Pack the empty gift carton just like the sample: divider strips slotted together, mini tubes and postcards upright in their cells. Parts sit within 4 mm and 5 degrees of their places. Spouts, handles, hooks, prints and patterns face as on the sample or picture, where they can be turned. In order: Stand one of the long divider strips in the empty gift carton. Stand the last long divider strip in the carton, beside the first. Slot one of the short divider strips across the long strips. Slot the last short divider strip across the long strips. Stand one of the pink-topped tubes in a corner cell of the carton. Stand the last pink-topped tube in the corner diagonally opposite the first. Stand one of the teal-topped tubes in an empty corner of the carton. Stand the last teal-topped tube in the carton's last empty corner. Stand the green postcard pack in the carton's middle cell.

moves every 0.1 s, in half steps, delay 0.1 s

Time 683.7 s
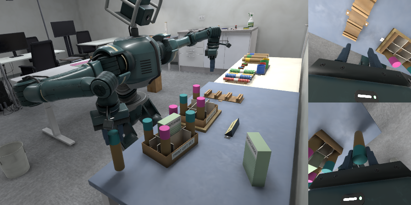C524 R459593387494598517408501462037e392550402 L582584542500600501465500406052e561544612

R574422467500512500500
R576420468498512499500
R578422475497512500500e582460461
R581424486500512500500
R587430501500514500500
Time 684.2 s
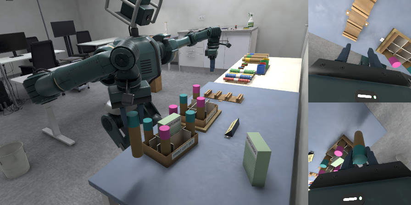C524 R479572379495598517404500472037e412542388 L582584542500600501465500406052e561544612

R589438520500516500500
R589450541498514499500
R586462560498514499500
R580476576500514500500
R574486586500514500500e561472500
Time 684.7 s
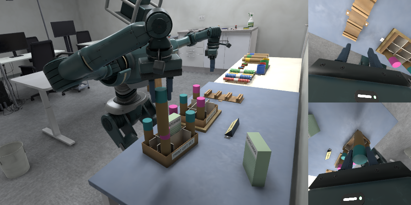C524 R501557386498598517401500485037e434532384 L582584542500600501465500406052e561544612

R568494592501512498500e555472503
R563498595501512498500
R562502597501512498500
R560502595500512500500
R562500597500510500500
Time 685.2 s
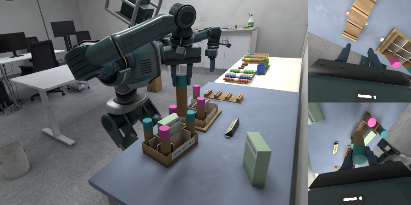C524 R519555410500598517400500496037e450525385 L582584542500600501465500406052e561544612

R562500597501510498500e572472524
R562502597501512498500e573470529
R561500594501512498500
R563500595500512500500
R563500595500512500500
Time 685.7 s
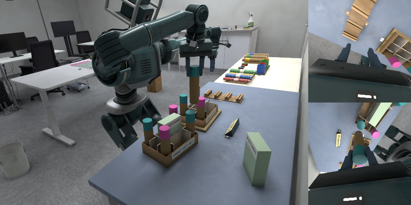C524 R535555435501599517400500506037e470519391 L582584542500600501465500406052e561544612

R562502597501512498500
R560502595501512498500e573480559
R561502594501510498500e572480566
R563502595500510500500e571484573
R561510594500512500500
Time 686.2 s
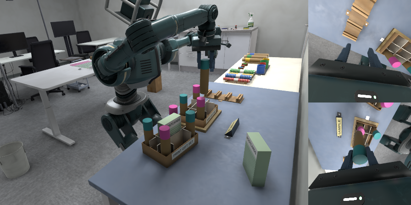C524 R552555460503598517401500517037e491514406 L582584542500600501465501406052e561544612

R560522592500512497500
R557540587500514497500
R550556579500514500500
R539574561500514500500
R527582539501514498500
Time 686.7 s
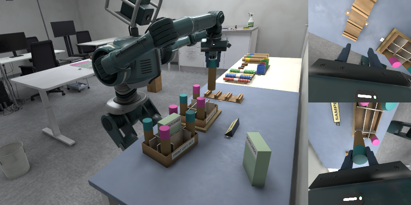C524 R566563484505599516404500528037e507515426 L582584542500600501465501406052e561544612

R513568519501510498500
R505544507500506500500
R502520501
R500510500
hold
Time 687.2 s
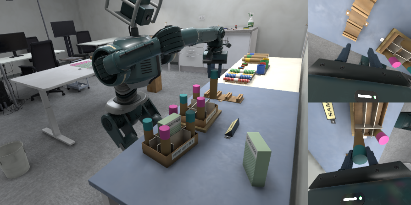C524 R570578489506599515407501535037e512521430 L582584542500600501465500406052e561544612

hold
hold
R500504500501500498500
R499512502
R497522500501498498500
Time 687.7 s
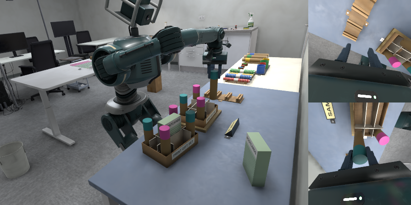C524 R570579489507598516406501535037e512522430 L582584542500600501465500406052e561544612

R497528500
R494534498e500506494
R491540498
R493542499
R497546500
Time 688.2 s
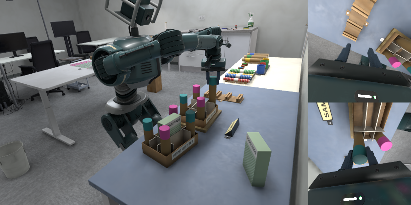C524 R569587489507598516406501534037e512524428 L582584542500600501465500406052e561544612

R503548500
R504552501
R504542501
R502530501
R500514500
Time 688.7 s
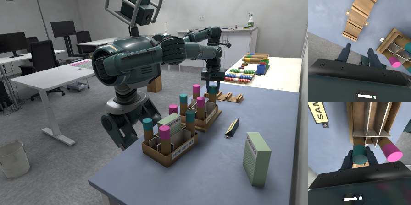C524 R570599489507598516406501535037e514530428 L582584542500600501465500406052e561544612

hold
R500500500
hold
R500500500500500500515
hold
hold
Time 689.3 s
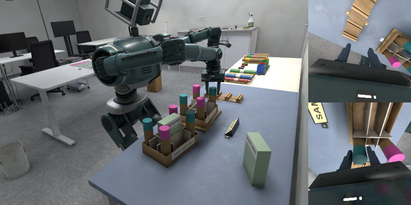C524 R570600489507598516406501535048e514531428 L582584542500600501465500406052e561544612

hold
R500498500
R500486500
R500470500
R500448500
R501434493499500502508
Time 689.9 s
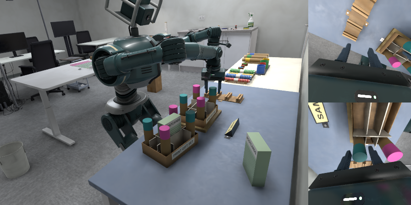C524 R570597489507598516406501535052e514530428 L582584542500600501465500406052e561544612

R502448470493496502500
R502470440488494505500
R501486413488492505500
R503492396489494504500
R504496389490494502500
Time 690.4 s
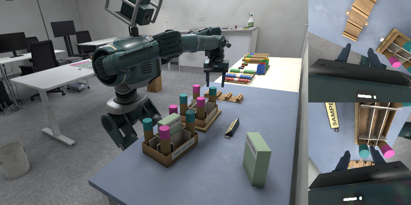C524 R570586478504599510405501531060e510524425 L582584542500600501465500406052e561544612

R503498388492496503500
R501500389492496503500
R503500388490494502500
R504498389489494504500e476496473
R503498388489494504500
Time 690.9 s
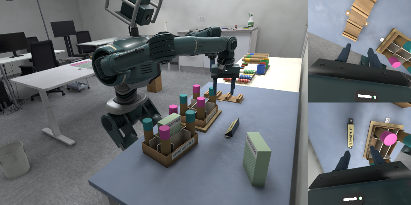C524 R570586449502600502404501526060e503525413 L582584542500600501465500406052e560544612

R503498388489494504500
R504500386487494502500
R504500389487494502500
R504500389490494502500
R503502388490494502500
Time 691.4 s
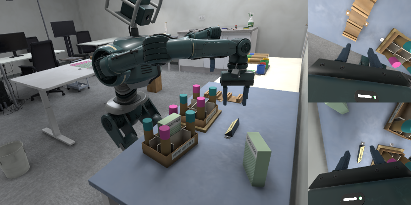C524 R571585420499600492402501521060e499526408 L582584542500600501465500406052e561544612

R503504388490494502500
R504508389487494502500
R504510389487494502500
R503514394487494502500
R501518405487494502500
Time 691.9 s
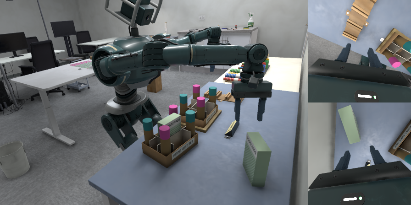C524 R572586391497599483401500516060e499530406 L582584542500600501465500406052e561544612

R500516431490494502500
R501510456493496499500
R502504480
R502504494
hold
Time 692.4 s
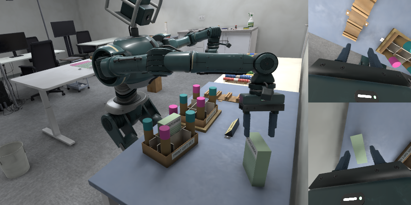C524 R572589374497597476401500512060e501535407 L582584542500600501465500406052e561544612

hold
hold
R502512501
R502526501
R503550503499500502500
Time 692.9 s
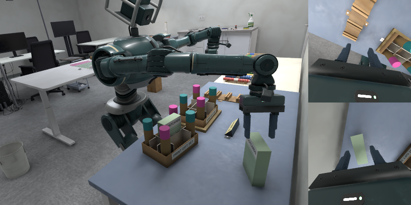C524 R572591375497597476401500512060e501535408 L582584542500600501465500406052e561544612

R502562501
R502556501
R500538500498500499474
R500520500
hold
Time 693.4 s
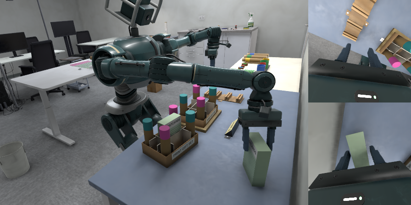C524 R573603375497597475401500512055e502542408 L582584542500600501465500406052e561544612

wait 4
R500500500500500500495
hold
hold
R496486502
R492472506501502498500
R476448516500506497500
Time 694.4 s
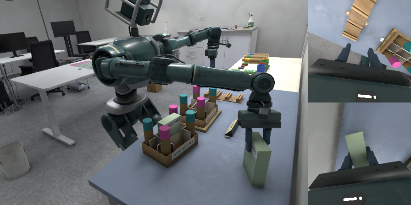C524 R572603375497597475401500512038e502542407 L582584542500600501465500406052e561544612

R460430531498508496500e446432461
R454424550498510496500e441426467
R456428568498512496500e451432481
R465438586497512497500
R474446594497510497500
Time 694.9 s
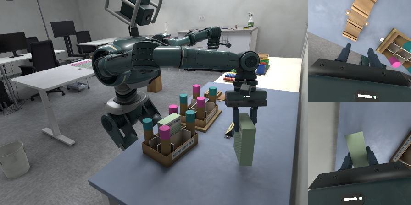C524 R563588385499596474402504519038e490526399 L582584542500600501465500406052e561544612

R478452601498510496500
R483456602498510496500
R484458603498510496500
R484458603497510497500
R483458602498510499500
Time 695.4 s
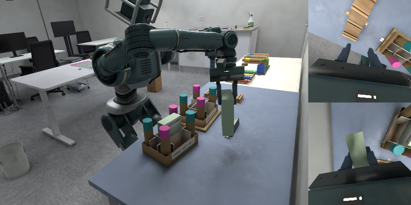C524 R558575410500596471404509528038e487515402 L582584542500600501465500406052e561544612

R484460600498510496500
R484460600498510496500
R483460602497510497500e519460548
R485458602497508497500e519460554
R484458600497510497500e519462557
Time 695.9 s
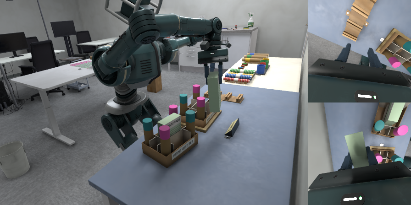C524 R553565437500595469408512536038e491506412 L582584542500600501465500406052e561544612

R484460600497510497500
R484460600495510496500
R484460600495510496500
R484464600498510496500
R484486600497512495500
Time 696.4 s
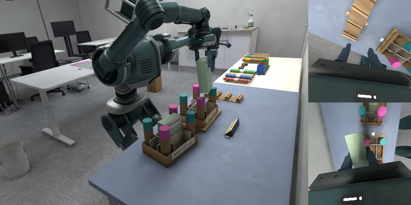C524 R549554463500594466412516544038e496497429 L582584542500600501465500406052e561544612

R485516593495514496500
R487558566495514496500
R494588534495512496500e526520534
R496600510495510496500e527526521
R497592503497508497500e525528514
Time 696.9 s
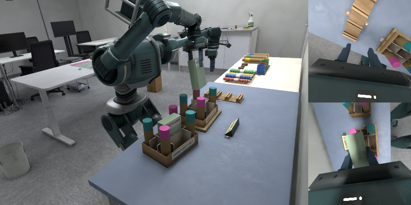C524 R546563483500593462418522553038e503498444 L582584542500600501465500406052e561544612

R499568502498506499500e519522509
R500542500
R500518500
R500506500
R500500500
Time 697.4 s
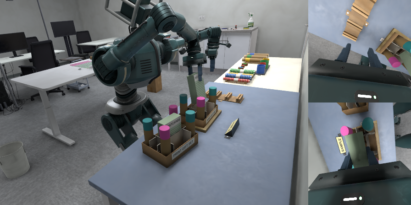C524 R546579483499592460421524556038e507503446 L582584542500600501465500406052e561544612

hold
hold
R500510500
R500522503497500500500
R500524503
R500516503
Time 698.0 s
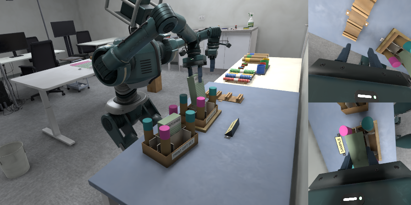C524 R546582483499592460421524556038e508504447 L582584542500600501465500406052e561544612

R498508506
R496504510
R497500513
R496502510502500501500
R503510500509500505500
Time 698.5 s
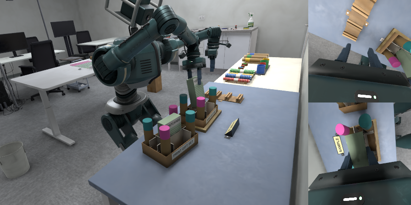C524 R545584485499591459421524556038e509505449 L582584542500600501465500406052e561544612

R511518488515500510500
R514528478521500516500
R514534475524500515500
R511544478521500513500
R509550484516500509500
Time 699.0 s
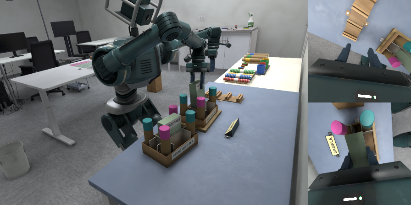C524 R548590482490596472419509558038e511511440 L582584542500600501465500406052e561544612

R504550493509500505500
R501544498
R499536502
R500526500
R500514500
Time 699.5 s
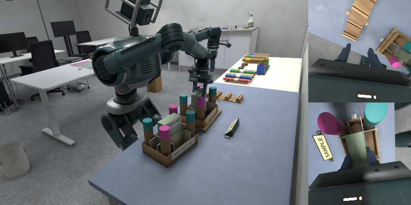C524 R549602480486597480419500559038e514520436 L582584542500600501465500406052e560544612

hold
hold
hold
R500502500500500500514
hold
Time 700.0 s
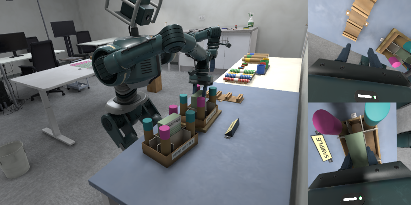C524 R549604479486597479419501559038e514521437 L582584542500600501465500406052e561544612

hold
hold
R500498500
R500488500
R500472500
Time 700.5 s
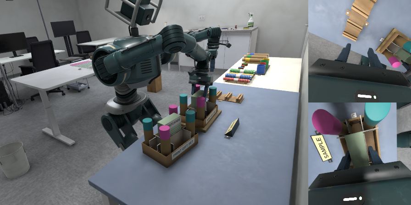C524 R549604479486597479419501559052e514521437 L582584542500600501465500406052e561544612

R500448500
R497428497
R479420497e471450488
R456428496e465448480
R433448494e463454473
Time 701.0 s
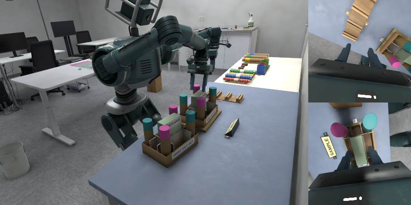C524 R546588479486597479419501559052e510513435 L582584542500600501465500406052e561544612

R424470492e464464468
R439486494
R460494497
R482498500
hold
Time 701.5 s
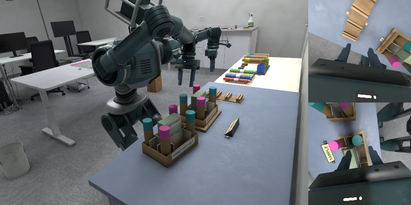C524 R531582478486597479419501559052e502505429 L582584542500600501465500406052e561544612

R500500500
hold
hold
hold
hold
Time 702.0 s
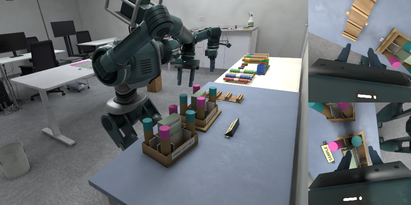C524 R531582478486597479419501559052e502505428 L582584542500600501465500406052e561544612

hold
hold
hold
hold
hold
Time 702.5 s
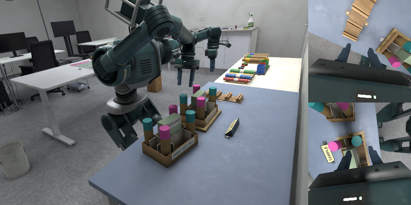C524 R531582478486597479419501559052e502505429 L582584542500600501465500406052e561544612

done
